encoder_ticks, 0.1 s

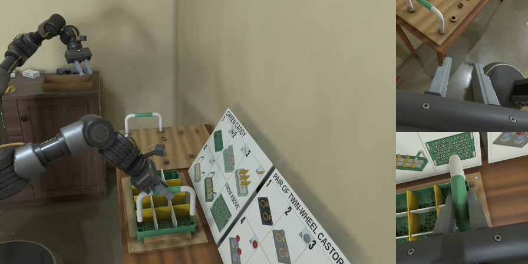R joints 140 71 -124 88 -67 -2 -67, 586 -617 965, 65 -11 -75, -16 -99 0, 18. L joints 123 62 -84 103 -72 42 -100, 493 288 1062, 20 -69 -69, -96 -27 0, 31. Torso joints 530. Base. Camera 290 -1487 1606, 36 82 -44, 92 -39 3
3640,2860,638,3045,1291,2023,1287,18,3445,2751,1089,3218,1229,2530,905,31,530,0,0,2048

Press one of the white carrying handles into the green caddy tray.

3640,2860,639,3046,1290,2022,1289,0,3445,2751,1089,3218,1229,2530,905,31,530,0,0,2048
